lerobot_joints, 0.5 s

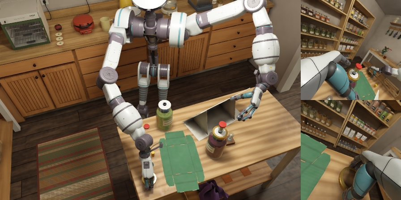R joints 93 2 -117 52 -114 39 -119, 888 130 21, -1 0 -100, 98 19 -1, 80, tips 22 7 153, 34 108 155, 9 108 154. L joints 6 124 -43 101 43 44 119, 516 589 333, 18 -80 -58, -97 -24 2, 119, tips 21 14 152, 30 -130 154, 6 -130 154. Torso joints 553. Base. Camera 1492 271 1417, -66 -13 -74, -17 98 -2
{"right_j1.pos": 93.0, "right_j2.pos": 1.7, "right_j3.pos": -116.8, "right_j4.pos": 51.6, "right_j5.pos": -113.8, "right_j6.pos": 39.5, "right_j7.pos": -119.1, "right_grip.pos": 68, "right_thumb_x.pos": 21.9, "right_thumb_y.pos": 7.4, "right_thumb_z.pos": 153.5, "right_index_x.pos": 33.7, "right_index_y.pos": 108.1, "right_index_z.pos": 154.6, "right_middle_x.pos": 8.9, "right_middle_y.pos": 108.2, "right_middle_z.pos": 154.2, "left_j1.pos": 5.8, "left_j2.pos": 123.7, "left_j3.pos": -43.3, "left_j4.pos": 101.0, "left_j5.pos": 42.9, "left_j6.pos": 44.4, "left_j7.pos": 119.3, "left_grip.pos": 100, "left_thumb_x.pos": 21.4, "left_thumb_y.pos": 13.6, "left_thumb_z.pos": 151.9, "left_index_x.pos": 29.9, "left_index_y.pos": -129.7, "left_index_z.pos": 153.6, "left_middle_x.pos": 5.8, "left_middle_y.pos": -130.2, "left_middle_z.pos": 154.5, "t1.pos": 553.5, "forward.pos": 0.0, "left.pos": 0.0, "turn_left.pos": 0.0}

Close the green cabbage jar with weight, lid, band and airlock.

{"right_j1.pos": 97.6, "right_j2.pos": 4.3, "right_j3.pos": -116.4, "right_j4.pos": 59.5, "right_j5.pos": -114.8, "right_j6.pos": 43.3, "right_j7.pos": -114.9, "right_grip.pos": 55, "right_thumb_x.pos": 23.6, "right_thumb_y.pos": 38.4, "right_thumb_z.pos": 150.4, "right_index_x.pos": 32.6, "right_index_y.pos": 92.6, "right_index_z.pos": 153.6, "right_middle_x.pos": 8.9, "right_middle_y.pos": 91.7, "right_middle_z.pos": 152.1, "left_j1.pos": 5.9, "left_j2.pos": 123.7, "left_j3.pos": -43.4, "left_j4.pos": 101.0, "left_j5.pos": 43.0, "left_j6.pos": 44.4, "left_j7.pos": 119.3, "left_grip.pos": 100, "left_thumb_x.pos": 21.3, "left_thumb_y.pos": 13.5, "left_thumb_z.pos": 151.9, "left_index_x.pos": 29.9, "left_index_y.pos": -129.6, "left_index_z.pos": 153.6, "left_middle_x.pos": 5.8, "left_middle_y.pos": -130.1, "left_middle_z.pos": 154.5, "t1.pos": 553.6, "forward.pos": 0.0, "left.pos": 0.0, "turn_left.pos": 0.0}
